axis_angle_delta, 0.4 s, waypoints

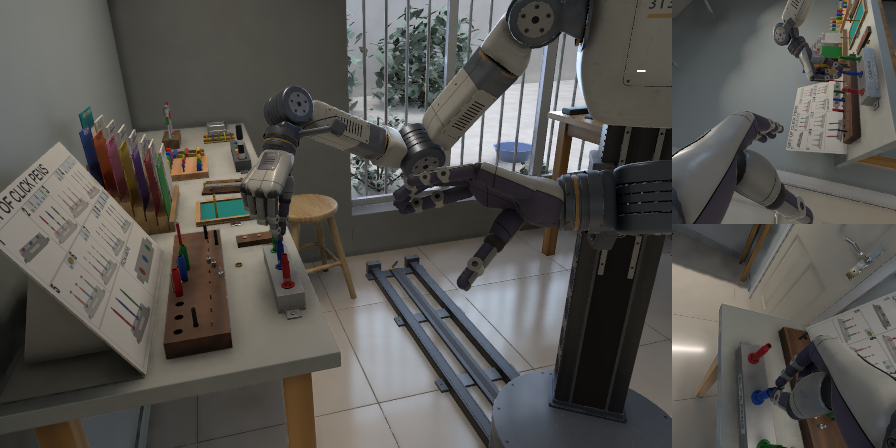R 385 -605 106, 4 1 -100, 100 3 4, 0, tips 16 36 124, 17 55 125, 6 44 68, -10 41 61, -21 40 55. L 563 -298 208, 48 -71 -52, 51 71 -49, 96, tips 15 12 123, 21 -106 124, 4 -106 125, -13 -107 122, -28 -104 102. Base. Camera 1085 -207 453, -85 -35 -39, -36 93 -4

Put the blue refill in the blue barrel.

right position: 0.0 0.0 0.0; gripper: 0.4; thumb: 0.0 -0.4 -0.1; index: 0.0 0.5 0.0; middle: 0.0 0.0 0.0; ring: 0.0 0.0 0.0; little: 0.0 0.0 0.0
left position: 0.0 0.0 0.0
base: 0.0 0.0 0.0
